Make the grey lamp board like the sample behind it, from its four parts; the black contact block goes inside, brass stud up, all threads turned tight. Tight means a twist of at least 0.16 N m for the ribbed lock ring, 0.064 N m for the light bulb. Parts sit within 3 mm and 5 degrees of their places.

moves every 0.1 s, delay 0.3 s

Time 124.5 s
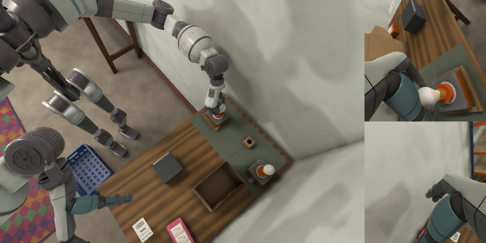C569 R457637235576562479458521412119t521486652i530630654m506630655e334628216 L550735363553585501541474587032t522478653i522408655m509444578e472688475

L506498497498450511500m499500507
L506499499497450511500
L506500501495450510500m500501504
L506500503493450509500
L505500504491450508500
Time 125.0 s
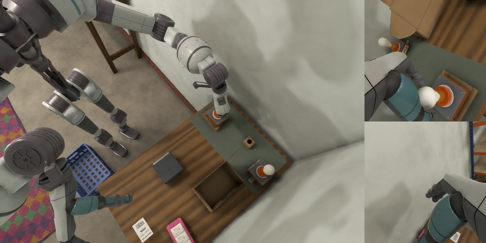C569 R457637234576562479458521412119t521486652i530630654m506630655e334628216 L552735362517593533463475589036t521481653i521403655m509445590e472696461

L504501505489451506500m500500501
L502500506488451504500
L500501507488451502500
L499501507487450500500
L497502506487450498500
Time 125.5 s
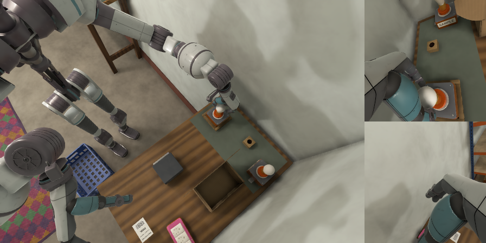C569 R457637234576562479458521412119t521486652i530630654m506630655e334628216 L553735362478597512408475530036t521481653i521403655m509446593e470703450

L495502505488451496500
L494502504489451494500
L493502503491452492500
L493502501494458492500
L494502499496467493500
